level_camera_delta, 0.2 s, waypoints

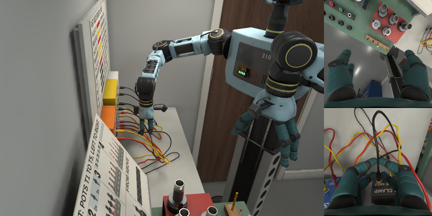R -39 628 890, 2 100 -2, 11 -2 -99, 2, tips 19 -9 130, 19 9 130, -19 13 130, -19 -11 130. L 257 342 458, 0 100 0, -60 0 80, 112, tips 19 66 131, 19 -66 131, -19 -66 131, -19 66 131. Base. Camera 1646, 3 49 87, 100 -5 0

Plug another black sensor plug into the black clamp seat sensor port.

R465581492499501502498t500508497i500488495m500489496r500511496 L500500501 B500500500
